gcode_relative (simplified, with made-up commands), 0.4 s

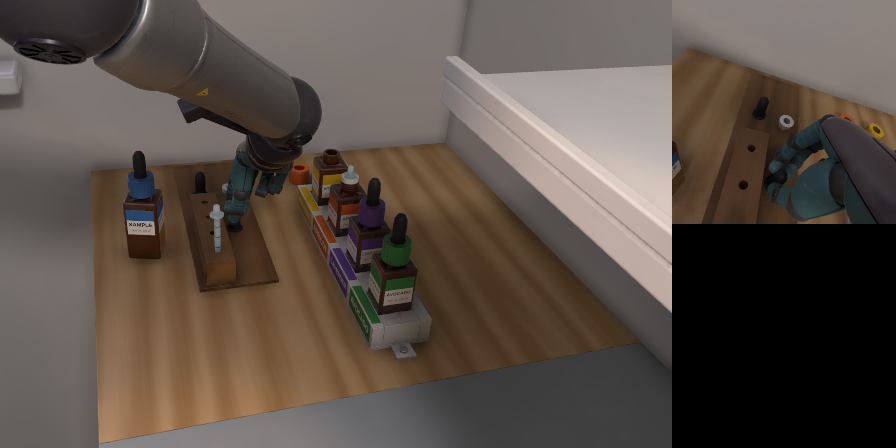R 519 -158 38, -15 20 -97, 79 61 0, 8, tips 15 35 124, 24 57 126, 6 59 125, -10 40 60, -21 40 54. Base. Camera -84 -709 534, 71 46 -53, 57 -82 7

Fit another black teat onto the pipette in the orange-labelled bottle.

G91 G1 X6.6 Y-14.0 Z65.6 A-0.4 B-0.4 C-2.6 S0.0
